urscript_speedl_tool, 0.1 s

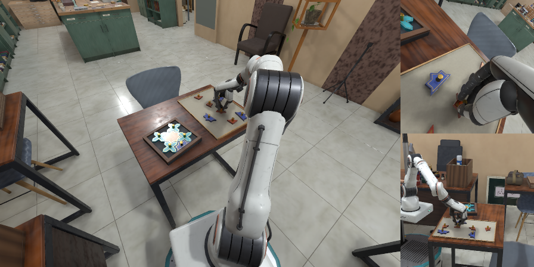R 125 558 733, 0 100 0, -80 0 60, 3, tips 21 53 177, 34 78 178, 9 77 178, -14 57 91, -30 56 82. Base. Camera 612, 0 73 69, 100 0 0

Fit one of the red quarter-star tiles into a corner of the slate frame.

speedl(in_tool([0.096, 0.058, -0.124, 0.00, 0.00, 0.00]), a=5)
rq_move(254)
set_thumb([0.000, 0.000, 0.000])
set_index([0.000, 0.000, 0.000])
set_middle([0.000, 0.000, 0.000])
set_ring([0.000, 0.000, 0.000])
set_little([0.000, 0.000, 0.000])
set_base([0.000, 0.000, 0.00])
